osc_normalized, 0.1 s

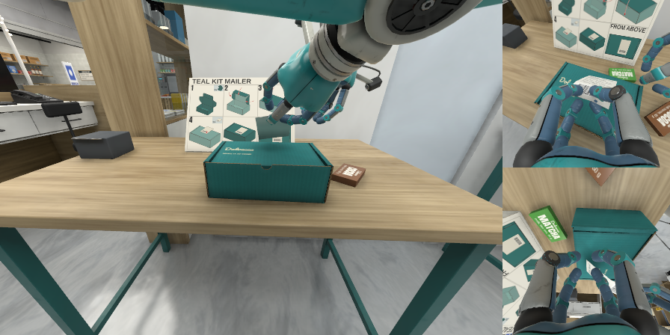R 575 -185 161, 8 36 -93, -63 74 23, 26, tips 0 -20 123, 20 0 123, 0 19 123, -19 0 123. L 495 -80 179, 81 26 -53, 56 -61 56, 18, tips 0 15 123, 16 0 123, 0 -16 124, -16 0 123. Base. Head -4 24. Camera 170 -7 211, 91 -7 -41, -7 -100 0

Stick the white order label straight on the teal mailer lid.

[0.001, 0.007, 0.000, 0.007, 0.000, 0.016, 0.59, 0.000, 0.000, 0.000, 0.000, 0.000, 0.000, 0.000, 0.000, 0.000, 0.000, 0.000, 0.000, 0.006, -0.001, -0.009, 0.006, -0.005, 0.007, 0.72, 0.000, 0.000, 0.000, 0.000, 0.000, 0.000, 0.000, 0.000, 0.000, 0.000, 0.000, 0.000, 0.000, 0.000, 0.000, 0.000, 0.000]
